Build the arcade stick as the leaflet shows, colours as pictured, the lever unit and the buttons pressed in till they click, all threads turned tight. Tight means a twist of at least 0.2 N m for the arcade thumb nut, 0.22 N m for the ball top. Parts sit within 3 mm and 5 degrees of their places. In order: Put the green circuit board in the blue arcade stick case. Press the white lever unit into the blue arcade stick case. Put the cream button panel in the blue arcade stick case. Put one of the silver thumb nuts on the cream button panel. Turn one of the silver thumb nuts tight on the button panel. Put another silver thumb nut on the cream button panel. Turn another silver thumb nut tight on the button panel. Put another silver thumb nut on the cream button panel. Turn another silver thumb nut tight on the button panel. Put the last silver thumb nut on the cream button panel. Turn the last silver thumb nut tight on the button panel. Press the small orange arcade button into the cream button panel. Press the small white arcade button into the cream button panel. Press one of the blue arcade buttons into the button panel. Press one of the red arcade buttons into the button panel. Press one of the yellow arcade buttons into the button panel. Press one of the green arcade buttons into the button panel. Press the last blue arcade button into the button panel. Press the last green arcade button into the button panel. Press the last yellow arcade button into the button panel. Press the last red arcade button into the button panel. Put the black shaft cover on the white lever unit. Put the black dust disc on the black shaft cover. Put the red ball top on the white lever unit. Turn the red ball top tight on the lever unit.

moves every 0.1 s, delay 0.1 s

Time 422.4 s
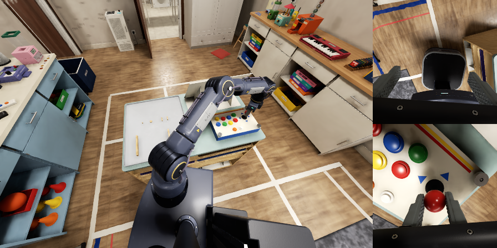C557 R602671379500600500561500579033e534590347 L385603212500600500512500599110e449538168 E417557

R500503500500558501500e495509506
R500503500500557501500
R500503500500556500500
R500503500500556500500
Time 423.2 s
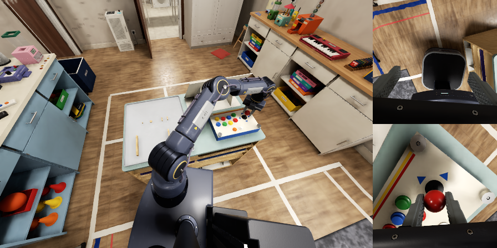C557 R602671379500600500577500436033e532594350 L385603212500600500512500599110e449538168 E417557

R500503500500556500500
R500503500501557500500e497508505
R500503499501557500500
R500502499500557500500
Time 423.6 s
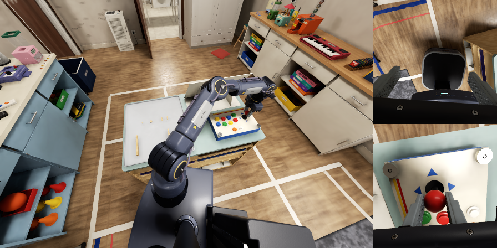C557 R602671379500600500508500400033e531595352 L385603212500600500512500599110e449538168 E417557

R500502499500557500500
R500502499500558500500
R500502499500556500500
R500502499501555500500
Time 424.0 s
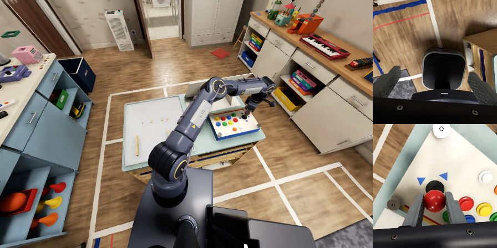C557 R602671379500600500433500426033e530597353 L385603212500600500512500599110e449538168 E417557

R500502499501556500500e498509505
R500502499500556500500
R500502499500556500500
R500502499500556500500
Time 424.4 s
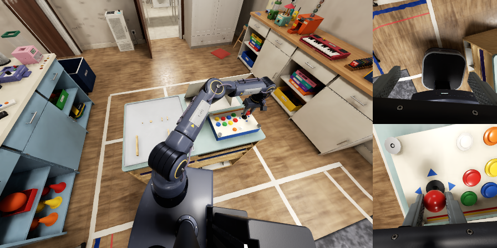C557 R602671379500600500400500495033e529600354 L385603212500600500512500599110e449538168 E417557

R500502499500557500500
R500502499500556500500
R500502499500554500510
R500502499500535500500
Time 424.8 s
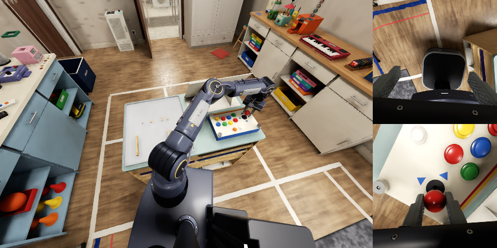C557 R602671379500600500427500568033e529601354 L385603212500600500512500599110e449538168 E417557

R500502499500516500500
hold
hold
hold
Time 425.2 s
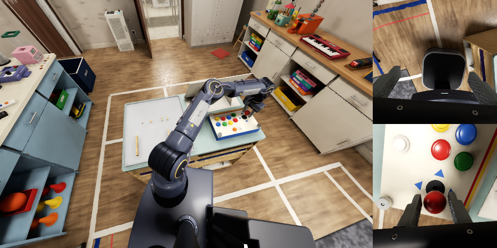C557 R602672379500600500444500583043e529602355 L385603212500600500512500599110e449538168 E417557

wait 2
R499497500500493500500
R499494499500482500500
R500495499500467500500
R501498499500453500500e502500499
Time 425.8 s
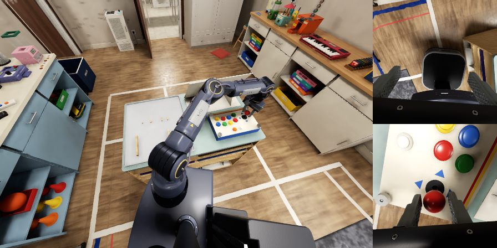C557 R602671379500600500435500576043e528601354 L385603212500600500512500599110e449538168 E417557

R500499499500446500500
R499500499500445500500
R500499499500444500500
R500499499500443500500
